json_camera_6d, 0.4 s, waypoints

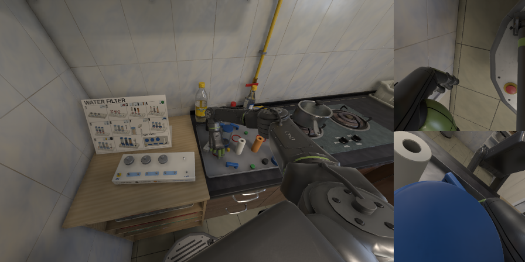R 118 118 737, 1 70 71, 18 70 -69, 42, tips 16 18 124, 24 75 125, 6 75 125, -9 41 60, -21 40 55. L -236 806 546, 54 84 1, 69 -43 -58, 96, tips 15 12 123, 21 -106 124, 4 -106 125, -13 -107 122, -28 -104 102. Base. Head -25 45. Camera 1443, 0 -71 -71
{"right": {"position": [0.118, 0.118, 0.737], "rotation": [0.983, -0.138, 0.121, 0.183, 0.697, -0.693], "gripper": 0.042, "thumb": [0.016, 0.018, 0.124], "index": [0.024, 0.075, 0.125], "middle": [0.006, 0.075, 0.125], "ring": [-0.009, 0.041, 0.060], "little": [-0.021, 0.040, 0.055]}, "left": {"position": [-0.236, 0.806, 0.546], "rotation": [0.480, -0.319, 0.818, 0.695, -0.431, -0.576], "gripper": 0.096, "thumb": [0.015, 0.012, 0.123], "index": [0.021, -0.106, 0.124], "middle": [0.004, -0.106, 0.125], "ring": [-0.013, -0.107, 0.122], "little": [-0.028, -0.104, 0.102]}, "base": [0.000, 0.000, 0.000], "head": [-0.436, 0.785]}

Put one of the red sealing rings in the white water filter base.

{"right": {"position": [0.115, 0.106, 0.725], "rotation": [0.984, -0.129, 0.123, 0.178, 0.698, -0.693], "gripper": 0.041, "thumb": [0.016, 0.019, 0.124], "index": [0.024, 0.075, 0.126], "middle": [0.006, 0.074, 0.125], "ring": [-0.010, 0.040, 0.064], "little": [-0.021, 0.040, 0.057]}, "left": {"position": [-0.235, 0.806, 0.546], "rotation": [0.480, -0.319, 0.817, 0.694, -0.431, -0.576], "gripper": 0.096, "thumb": [0.015, 0.012, 0.123], "index": [0.021, -0.106, 0.124], "middle": [0.004, -0.106, 0.125], "ring": [-0.013, -0.107, 0.122], "little": [-0.028, -0.104, 0.102]}, "base": [0.000, 0.000, 0.000], "head": [-0.434, 0.785]}
